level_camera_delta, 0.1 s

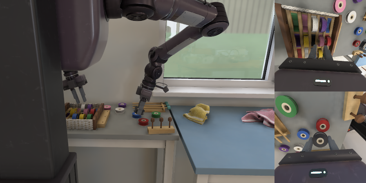R 15 344 893, -30 95 0, -2 0 -100, 51. L -280 304 918, 29 96 -1, 96 -29 -1, 24. Camera 411, 0 27 96, 100 -1 0

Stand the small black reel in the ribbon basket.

R451489505500500516490 L523491499500500485500
